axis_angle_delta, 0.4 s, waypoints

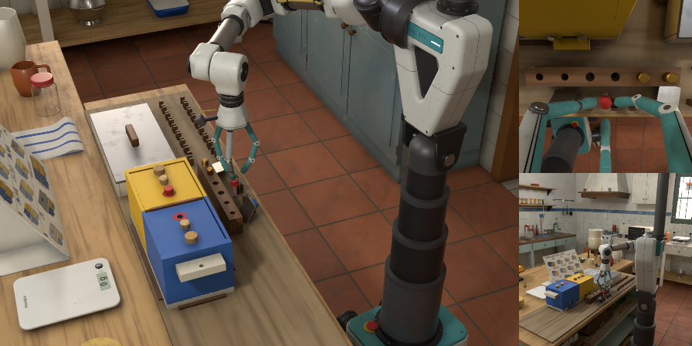R 384 -302 98, 1 1 -100, -62 -79 -1, 32, tips 0 -22 200, 20 11 199, -19 11 199. Base. Camera 1084 1137 1212, -39 -72 -57, -87 48 -2

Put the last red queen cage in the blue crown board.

position: 0.0 0.1 -3.1; rotation: -0.27 0.96 -0.01 0.5; gripper: 3.2; index: 0.0 0.0 0.0; middle: 0.0 0.0 0.0
base: 0.0 0.0 0.0
